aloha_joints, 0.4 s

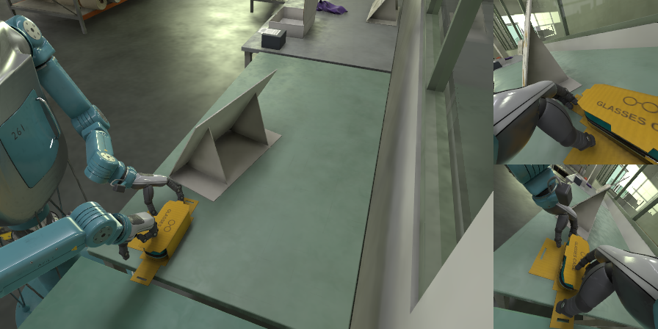R joints 56 63 -70 112 75 -47 -4, 425 -216 69, -11 3 -99, 64 77 -5, 49, tips 15 3 124, 16 91 125, 7 44 75. L joints 31 -1 -65 91 -25 -89 112, 464 -51 21, 35 -32 -88, -76 -64 -7, 68, tips 16 -6 125, 21 -89 126, 4 -89 125. Torso joints 320. Base. Camera 672 -751 799, 3 75 -66, 100 -3 1
[0.536, -0.023, -1.139, 1.581, -0.442, -1.551, 1.959, 0.71, 0.016, -0.006, 0.125, 0.021, -0.089, 0.126, 0.004, -0.089, 0.125, 0.974, 1.101, -1.230, 1.962, 1.309, -0.815, -0.064, 0.51, 0.015, 0.003, 0.124, 0.016, 0.091, 0.125, 0.007, 0.044, 0.075, 0.320, 0.000, 0.000, 0.000]

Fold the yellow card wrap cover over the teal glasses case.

[0.585, 0.021, -1.144, 1.820, -0.322, -1.717, 1.723, 0.82, 0.015, 0.000, 0.125, 0.021, -0.094, 0.126, 0.005, -0.094, 0.126, 0.977, 1.083, -1.243, 1.941, 1.298, -0.847, -0.057, 0.51, 0.016, 0.003, 0.125, 0.015, 0.089, 0.126, 0.007, 0.044, 0.075, 0.319, 0.000, 0.000, 0.000]
